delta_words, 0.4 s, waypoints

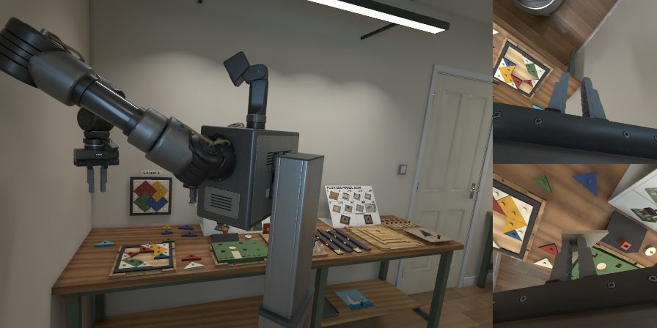R -250 396 1289, 0 100 0, 53 0 85, 10. L -440 216 754, 0 100 0, -73 0 -68, 19. Base. Camera 1434, 1 14 99, 100 -8 0

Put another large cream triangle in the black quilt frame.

R right 3 up 1 near 1 tipaway 0 close 10 L right 1 up 1 near 2 tipaway 0 B542502560
